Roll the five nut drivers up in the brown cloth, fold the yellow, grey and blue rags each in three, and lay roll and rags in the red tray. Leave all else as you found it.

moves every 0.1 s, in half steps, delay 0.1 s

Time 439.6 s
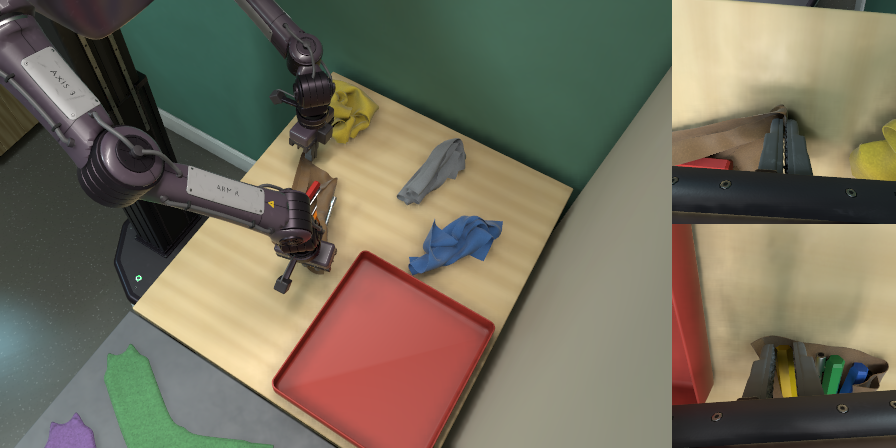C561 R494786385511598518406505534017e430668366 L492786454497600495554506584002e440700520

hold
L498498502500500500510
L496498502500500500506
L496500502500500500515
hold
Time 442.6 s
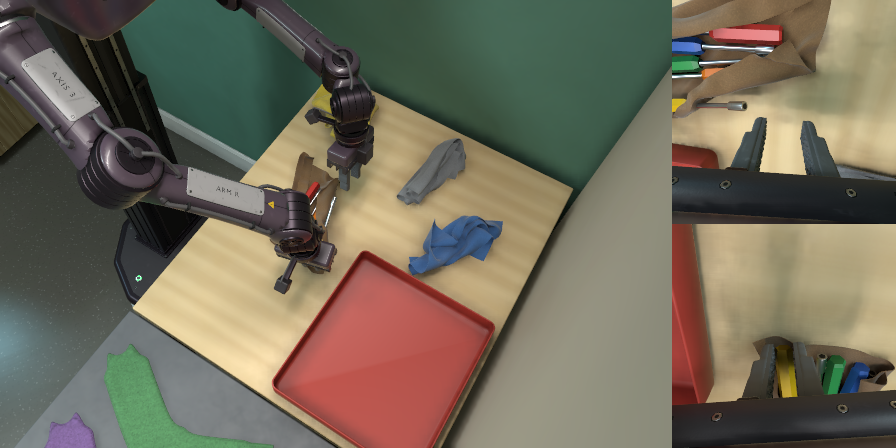C561 R494786385511598518406505534017e430668366 L515773427503599483555512583033e454701501

L508508482496500498500
L504504488
hold
hold
hold
L498496504500506500500
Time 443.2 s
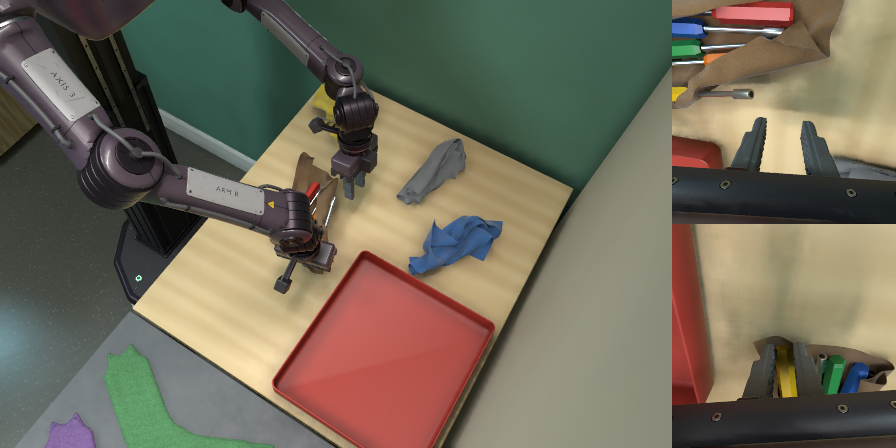C561 R494786385511598518406505534017e430668366 L517774424504598481555514583033e457701500

L496494506500512498500
L496494510502518498500
L494494514502524498500
L492492516502528498500
L490492516502530498500
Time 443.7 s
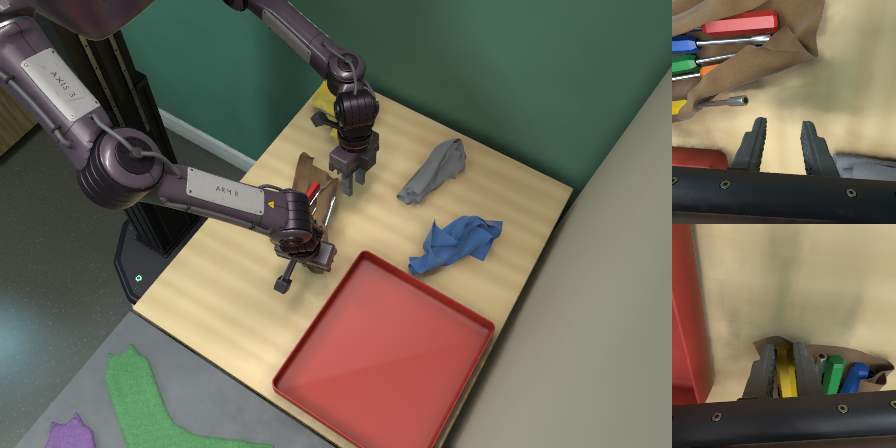C561 R494786385511598518406505534017e430668366 L516773426503598481565512575033e457701501

L490494516502530498500
L490494516502530498500
L490496516502530498500
L490496514502532498500
L490498512502532498500
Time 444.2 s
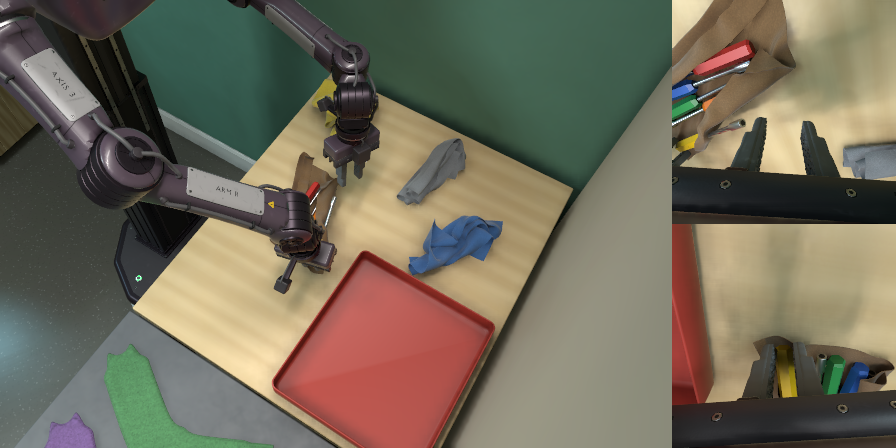C561 R494786385511598518406505534017e430668366 L514772430500599483584509553033e458701503

L488498512502530496500
L486500512502530498500
L486500512502530500500
L488502510500530498500
L486504510500530498500
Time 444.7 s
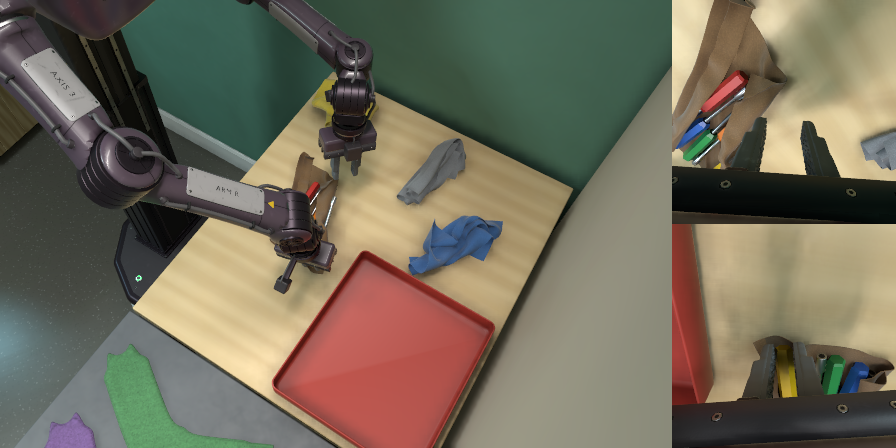C561 R494786385511598518406505534017e430668366 L511772433497599485596507527033e460700505

L486506512500532498500
L486508510500532500500
L486510510502530500500
L486508510500530498500
L486508510500528498500
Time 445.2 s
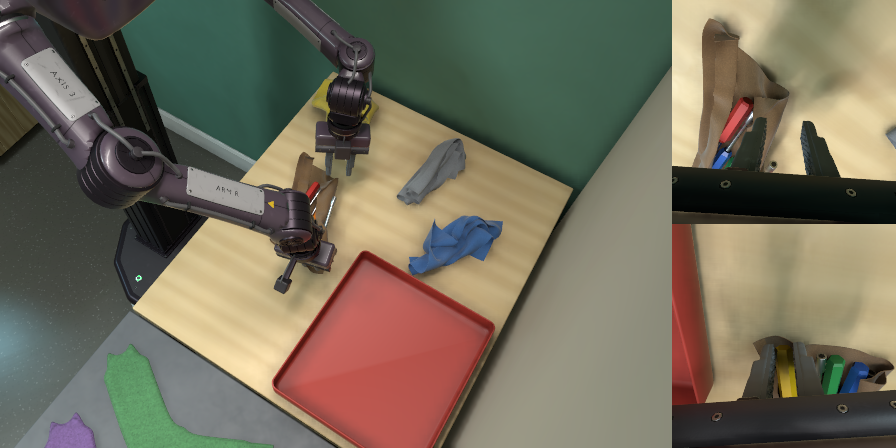C561 R494786385511598518406505534017e430668366 L507774436494599487600506497033e463699508

L488510510500526498500
L490508506500520500500
L492506504500514500500
L494502502500508500500
hold
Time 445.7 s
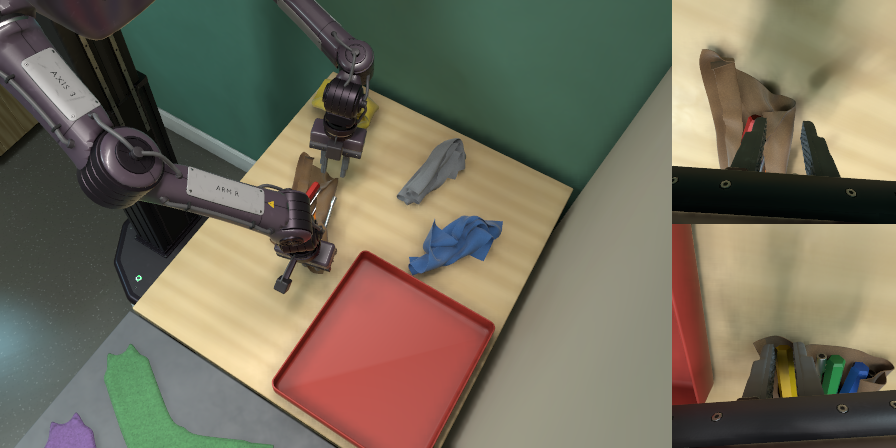C561 R494786385511598518406505534017e430668366 L505777437493599488597504476033e465698510

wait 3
L498500498
hold
hold
L498498500
hold
hold
L498504500
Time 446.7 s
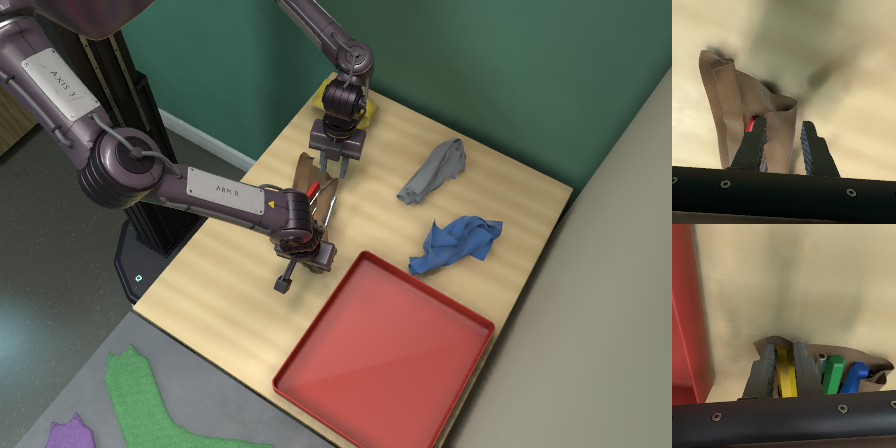C561 R494786385511598518406505534017e430668366 L505777437492599488597505475033e466698510

L498510500
L500516500
L498520500
L498522500
L498522500
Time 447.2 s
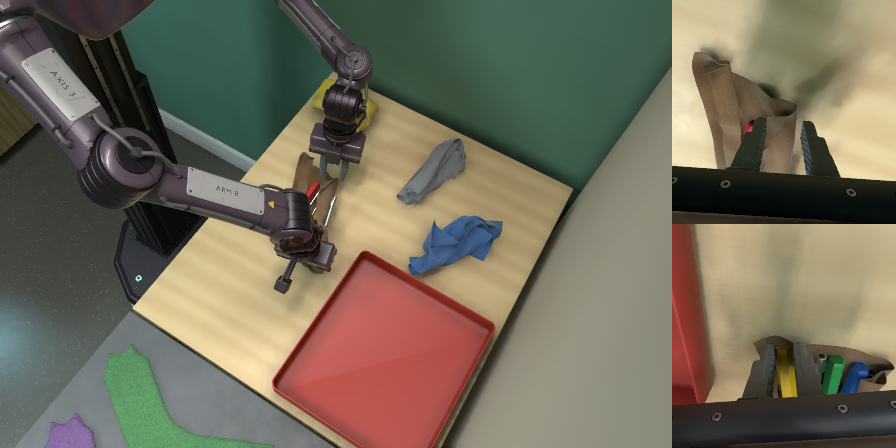C561 R494786385511598518406505534017e430668366 L505781437492599488597505475033e467698510

L500520500
L500518500500500498497
L498514500
L498510500
L498504500
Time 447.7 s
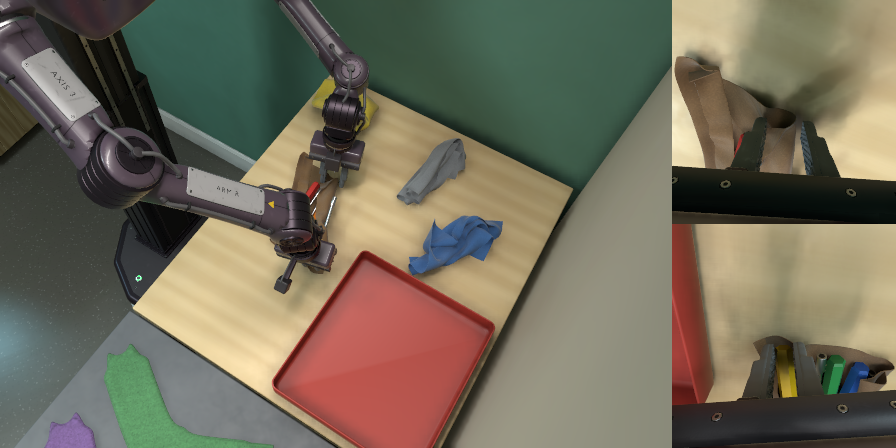C561 R494786385511598518406505534017e430668366 L505786437493599488597504475033e468698510

hold
hold
L498498502500500500497
L498500502
L498500500500500500493
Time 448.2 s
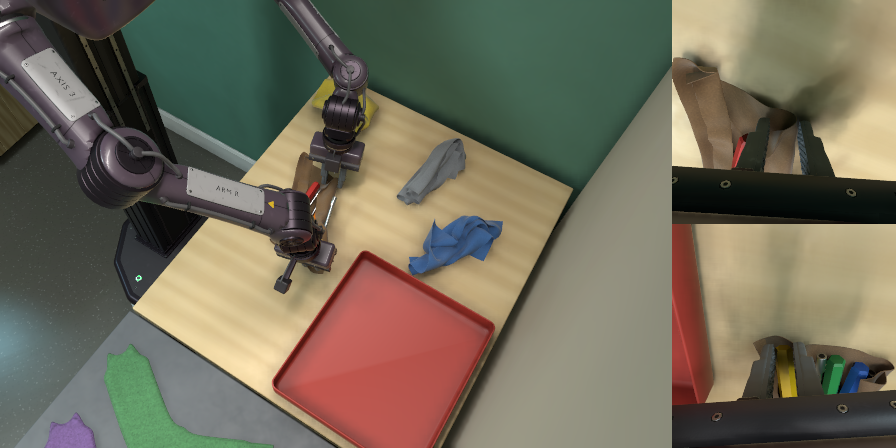C561 R494786385511598518406505534017e430668366 L505787437493599488597504475027e468698510

hold
hold
hold
L498498502500500500494
hold
hold
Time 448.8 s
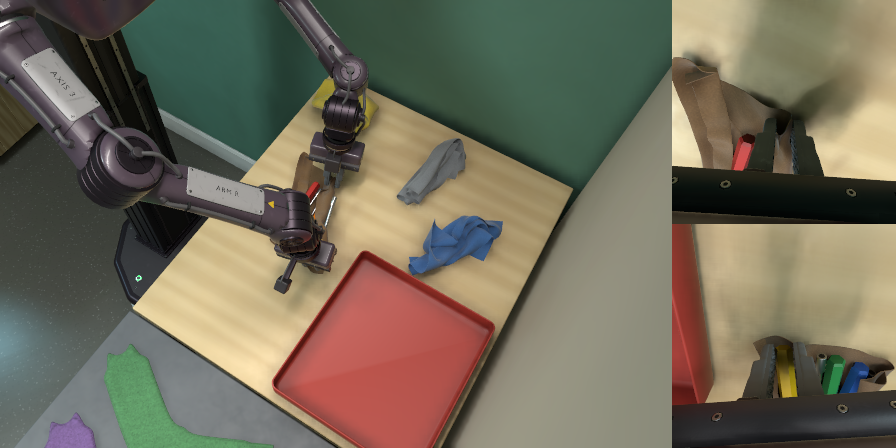C561 R494786385511598518406505534017e430668366 L505787437493599488597504475014e468698510

hold
L498500500500500500493
hold
L498498500
hold
L498498500500500500495
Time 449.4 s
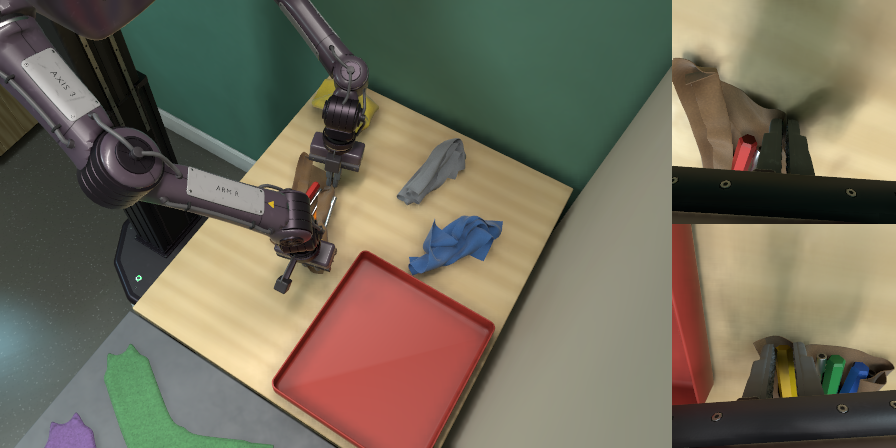C561 R494786385511598518406505534017e430668366 L505787437493599488597504475004e468698510

hold
hold
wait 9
L500496502
L502492502
L506488500
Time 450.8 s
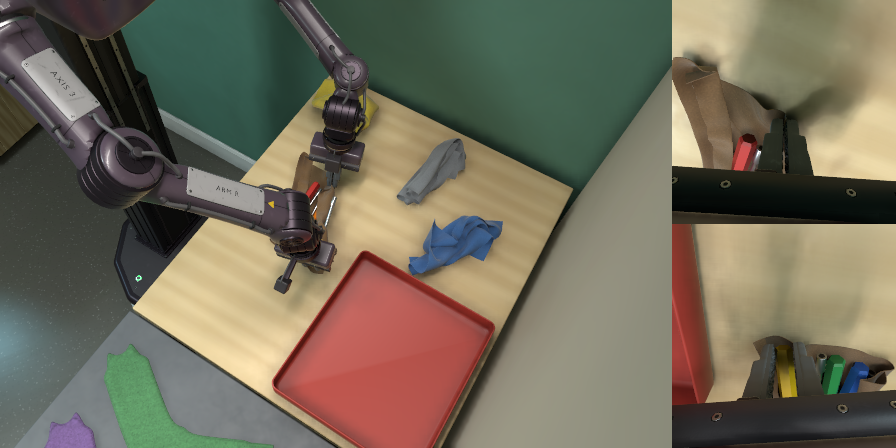C561 R494786385511598518406505534017e430668366 L505787437492599488597504475002e468698510

L508486500
L508484498
L508482498
L508482498
L508484500
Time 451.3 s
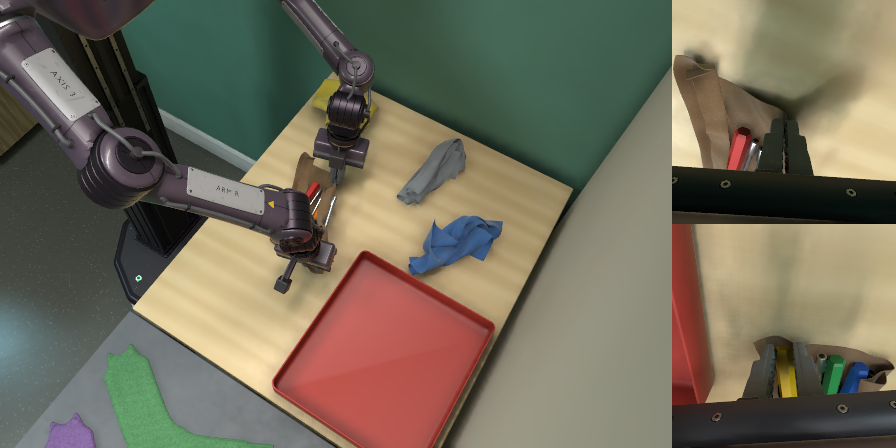C561 R494786385511598518406505534017e430668366 L507784437492599488597504475002e469697509

L506488500
L502492500
hold
hold
hold
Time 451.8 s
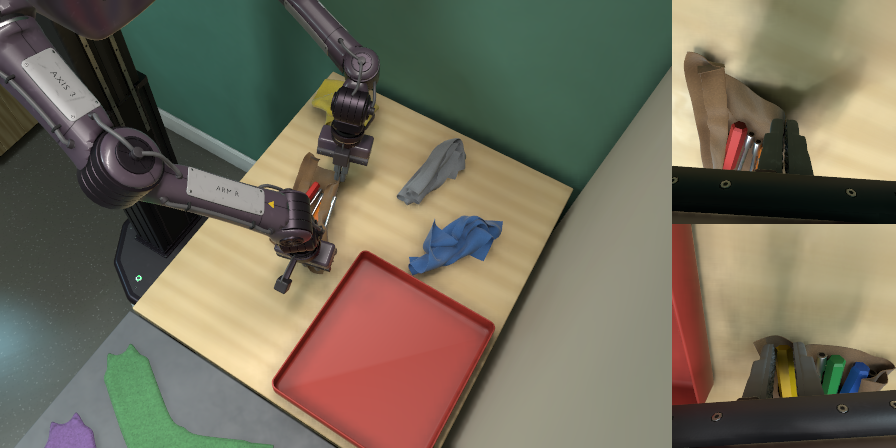C561 R494786385511598518406505534017e430668366 L509781436492599488597504475002e469697508

hold
R496498498
R496496496
R496494494
R494492492
R494492492
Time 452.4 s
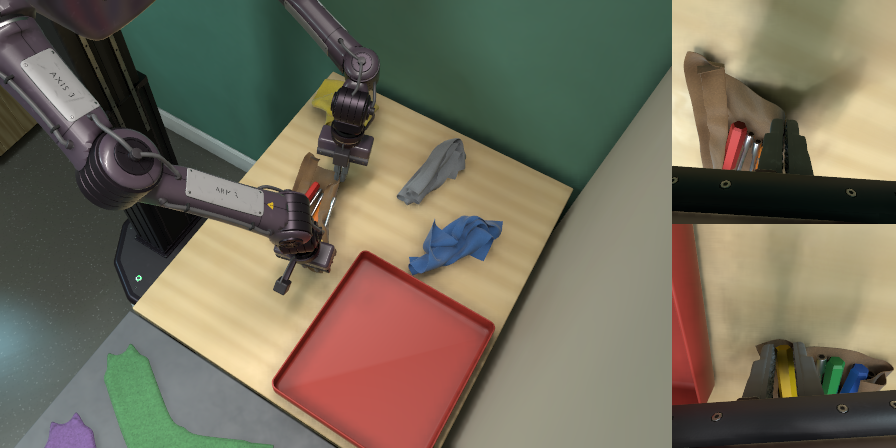C561 R494785384511598518406505534017e430667365 L509781436492599488597504475002e469697508

R494494492
R494496490
R494496490e504492498
R494496490
R494496490
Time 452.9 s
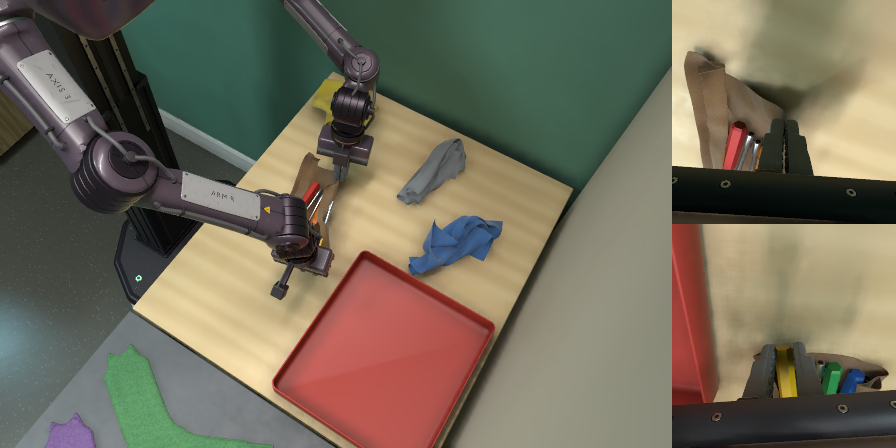C561 R493784381511598518406505534017e429666363 L509781436492599488597504475002e469697508

R492498490
R492498490
R492496490
R494496492
R494498492
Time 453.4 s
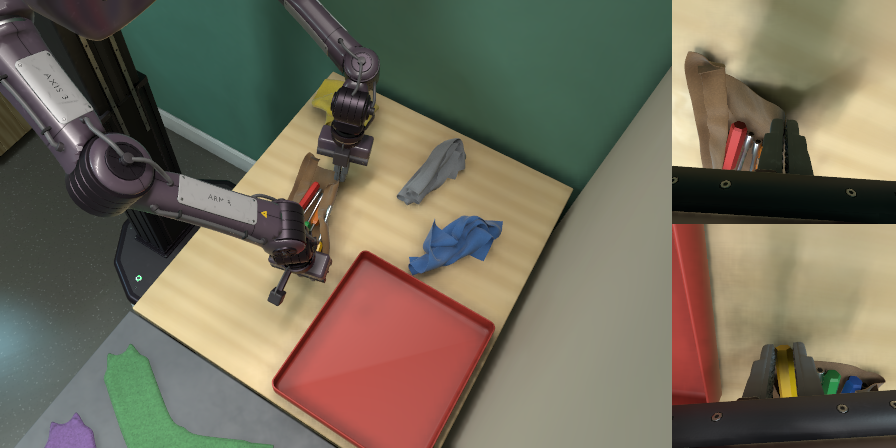C561 R492784378511598518406505534017e428665361 L509781436492599488597504475002e469697508

R494498490
R494498490
R494498490
R492498490
R492496490
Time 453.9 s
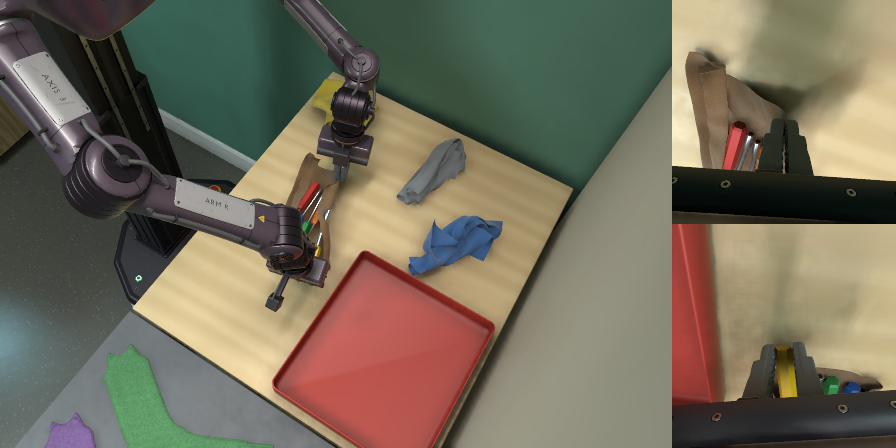C561 R491784376511598518406505534017e427665360 L509781436492599488597504475002e469697508

R494496490
R496498490
R494498490
R494498492
R494498492
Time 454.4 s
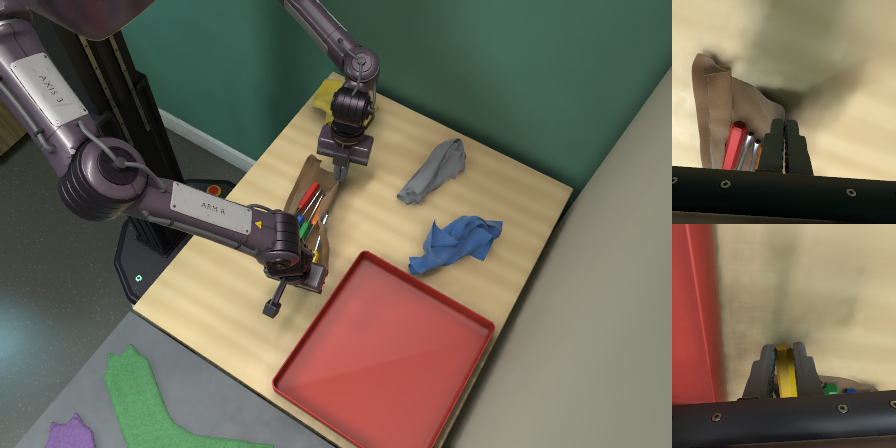C561 R490784372511598518406505534017e426665359 L509781436492599488597504475002e469697508

R494498492
hold
hold
hold
hold
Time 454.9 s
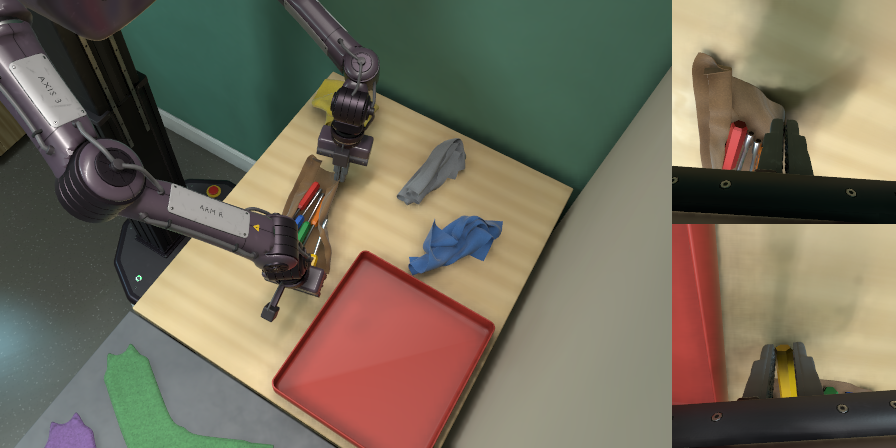C561 R489784371511598518406505534017e426665359 L509781436492599488597504475002e469697508

hold
R496498498
R494498494
R494496490
R494496490
R494498488
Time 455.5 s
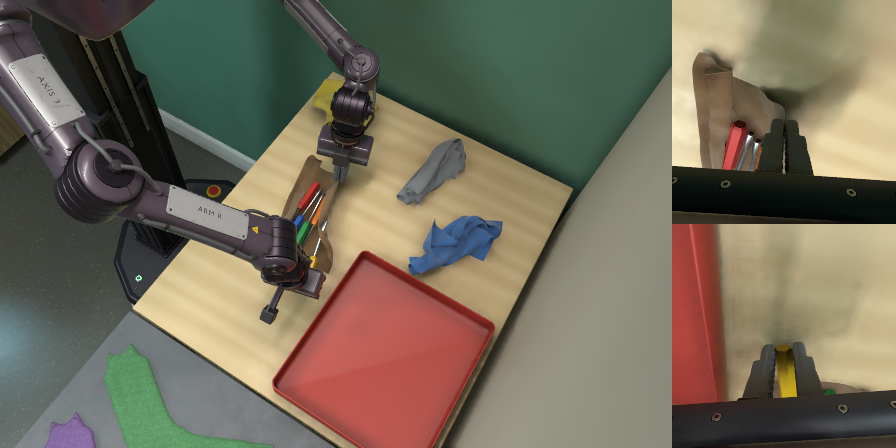C561 R489784370511598518406505534017e425664358 L509781436492599488597504475002e469697508

R492498486 L500498504
R492498486
R492496484
R494496490
R492498488
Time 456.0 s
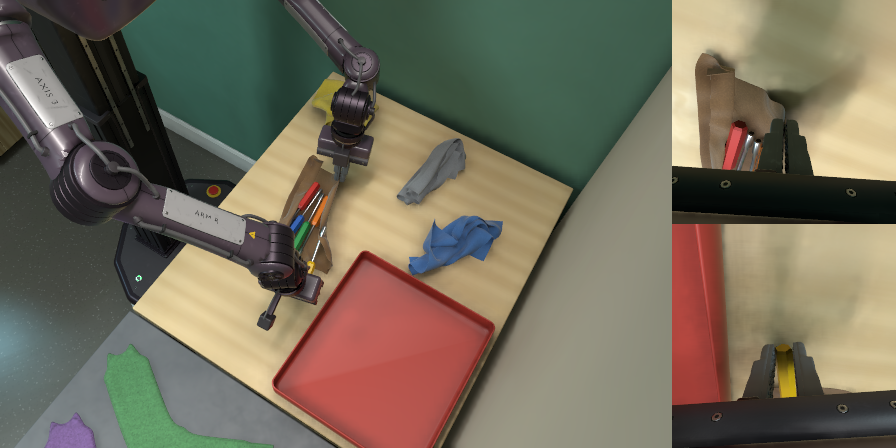C561 R488784367511598518406505533017e425664358 L509781436492599488597504475002e469697508

R492498486
R492498484
R492496482
R492496480
R490498480
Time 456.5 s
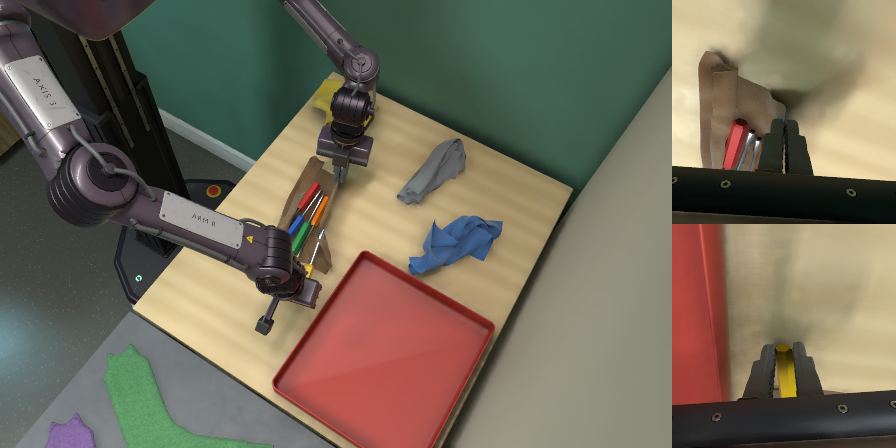C561 R487783365511597519406505533017e424664357 L509781435492599487597504475002e469697508

R490498478
R490498480
R494496488
R492498488
R494498488
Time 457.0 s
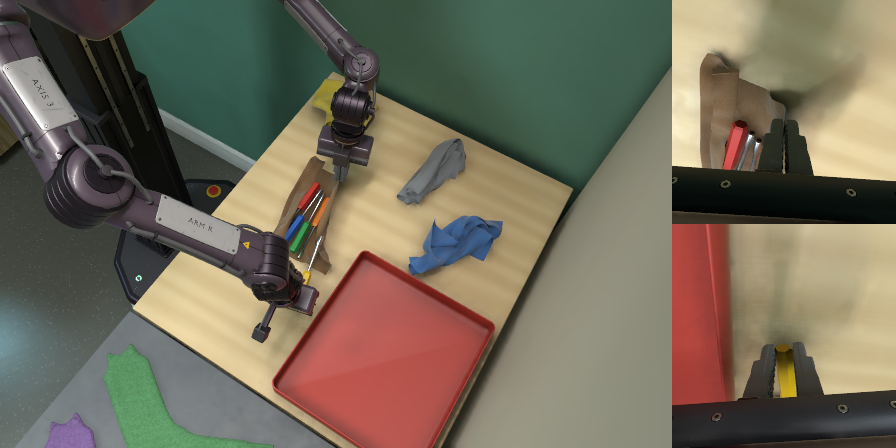C561 R486783361511598519406505533017e423663356 L509781436492599488597504475002e469697508

R494498490
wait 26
R494498492
R494498490
R494498488
R492498486
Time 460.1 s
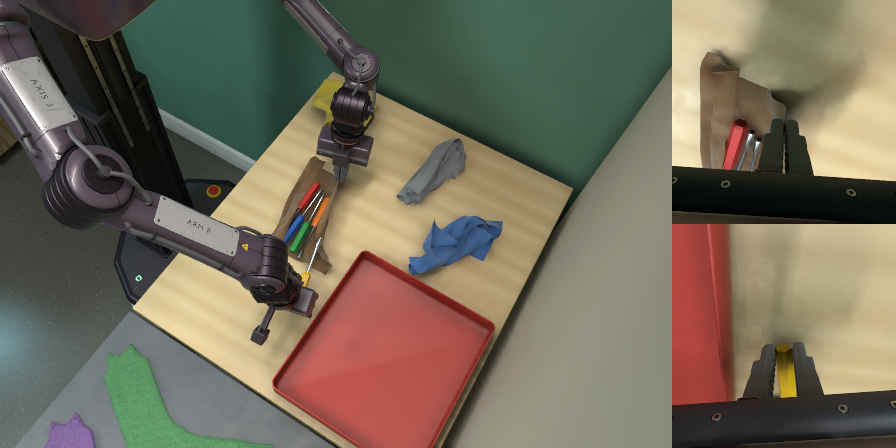C561 R485783361511598519406505533017e423663356 L509781436492599488597504475002e469697508

R492498484
R492496482
R490496480
R492498482
R494498486
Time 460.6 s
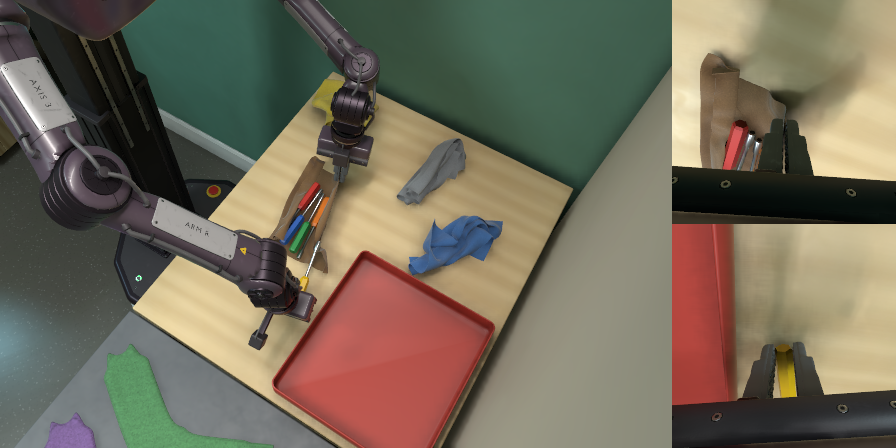C561 R485783358511598519406505533017e422663355 L509781436492599488597504475002e469697508

R492498486
R494496492
R494496490
R494496490
R494498488
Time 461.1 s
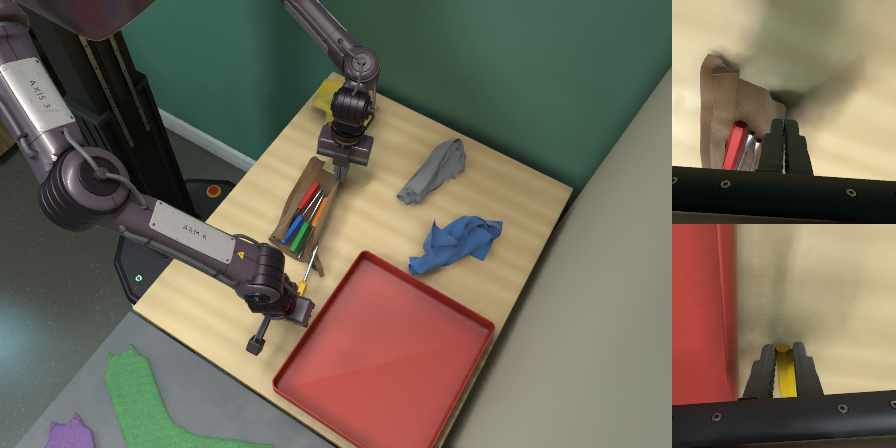C561 R484783356511598519406505533017e422663355 L509781436492599488597504475002e469697508

R494498490
R494498490
hold
hold
hold
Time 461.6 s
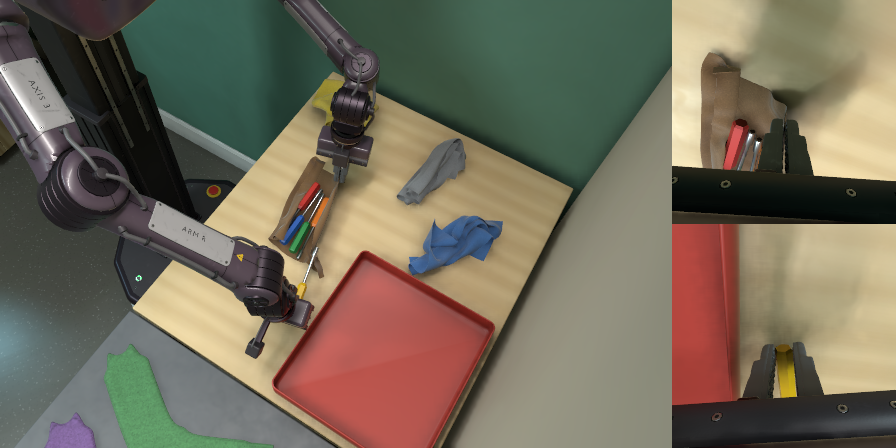C561 R484783355511598519406505533017e422663355 L509781435492599487597504475002e469697508

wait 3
R494496490
hold
R492496488
R490498484
R490498482
R490498482
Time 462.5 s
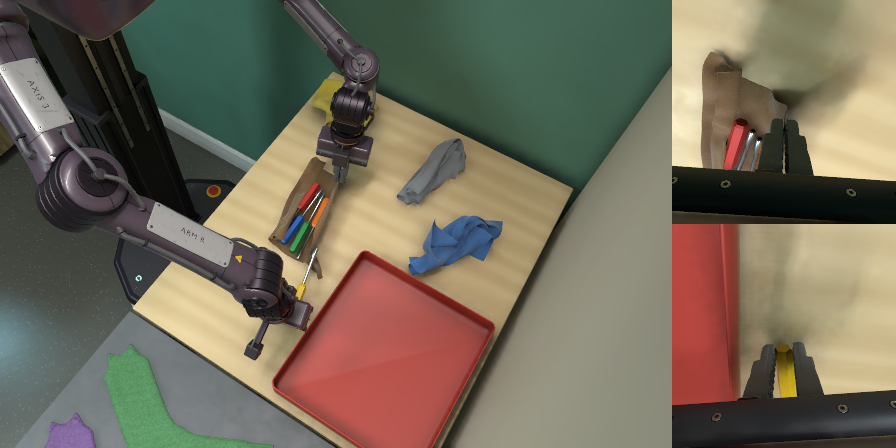C561 R483783353511598518406505533017e421663354 L509781436492599488597504475002e469697508

R496496496
R496496496
R496496496
R494496496
R494496494
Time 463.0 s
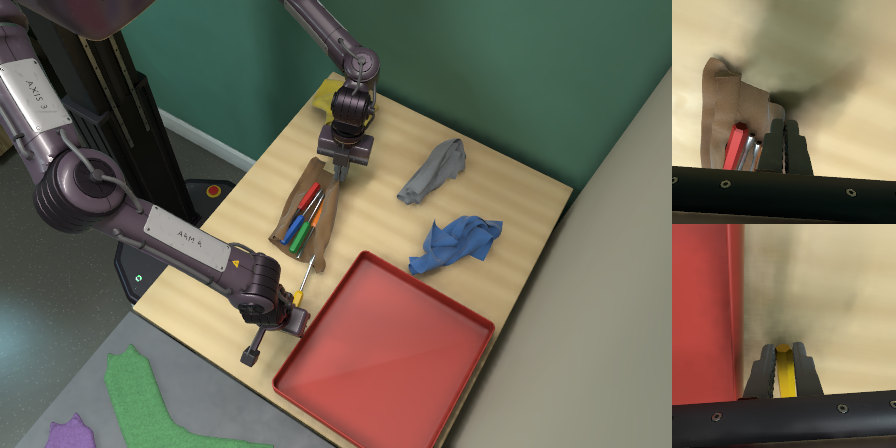C561 R482783350511598518406505534017e421662354 L509781436492599488597504475002e469697508

R494496494
R494498496
R494498496
R496496496
R496496496
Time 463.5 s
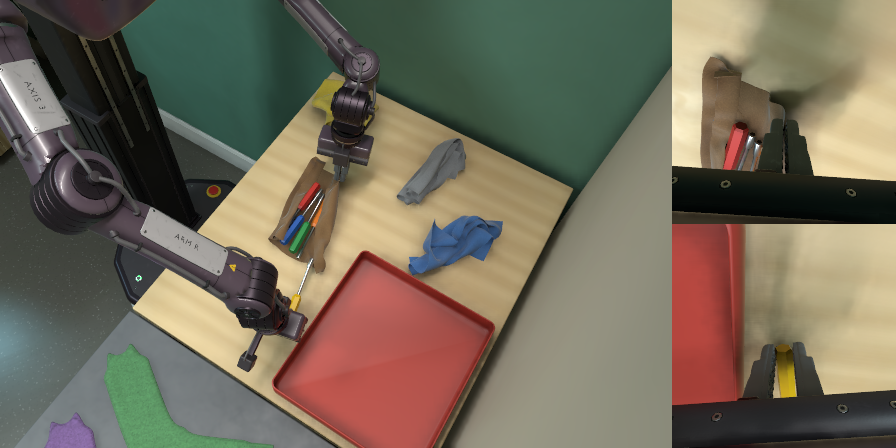C561 R481783348511598518406505534017e420662353 L509781436492599488597504475002e469697508

R496498498
R496498500
hold
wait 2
R494496500500502500500 L500498502
R490494496 L502496502500504498500
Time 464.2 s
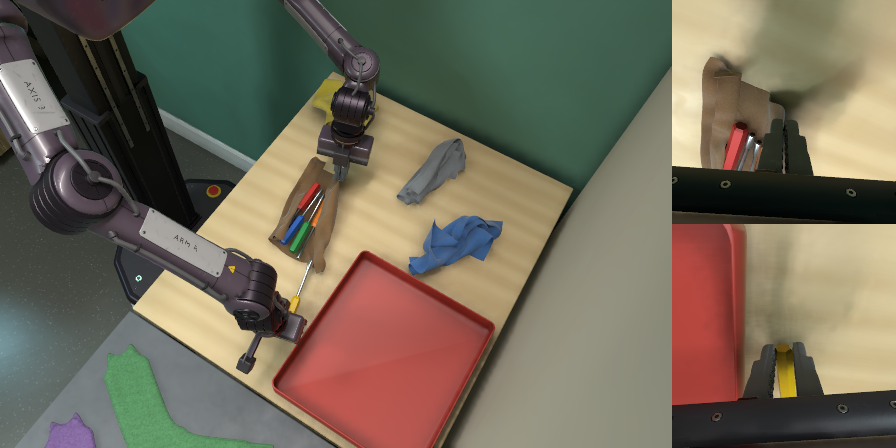C561 R480783347511598518406505534017e420662353 L509781436492599488597504475002e469697508

R486492494498504502500 L506496500500506498500
R482490494496506504500 L508496500500506500500
R480492494498508504500 L510498502498508500500
R480492492498508502500 L512498500498510498500
R478494494496508504500 L510498500500510498500
